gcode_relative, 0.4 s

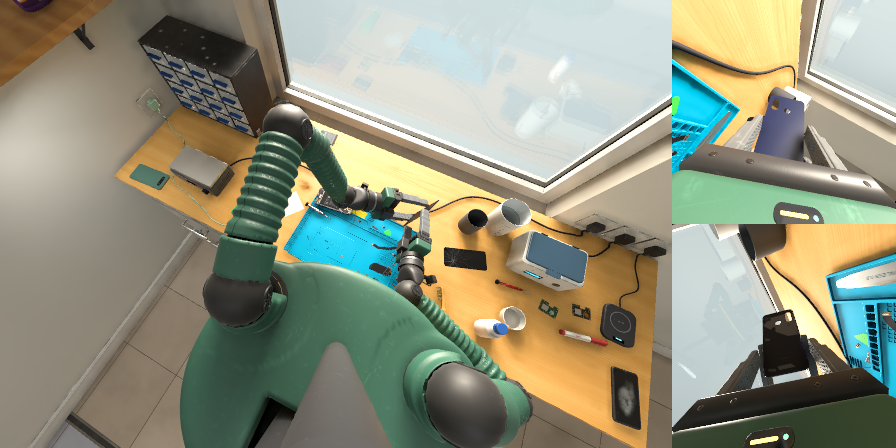R 467 -83 149, 93 12 -35, -37 22 -90, 82. L 513 -73 136, 36 -86 -35, 36 -21 91, 72. Camera 84 22 920, 33 15 -93, 41 -91 0

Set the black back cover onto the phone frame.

T1 G91 G1 X-8.6 Y-4.8 Z2.3 A-0.8 B-0.6 C1.0 S82.1
T2 G91 G1 X3.9 Y9.6 Z0.0 A0.0 B0.0 C0.0 S64.2
